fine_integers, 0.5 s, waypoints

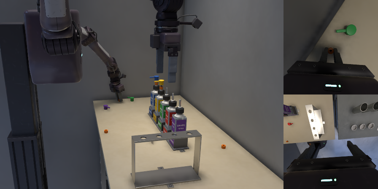R 376 -399 450, 0 0 -100, 0 -100 0, 110. L 391 702 16, 22 13 -97, 51 -86 0, 19. Base. Camera 131 -1174 634, 21 93 -29, 98 -22 1
37559,-39881,45035,-31405,5,24,11000,39119,70180,1574,-29447,-8076,-3757,1883,0,0,0

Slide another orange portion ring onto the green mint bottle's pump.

37534,-39894,45049,-31396,7,8,11000,39119,70180,7574,-29429,-8067,-3781,955,0,12,-3
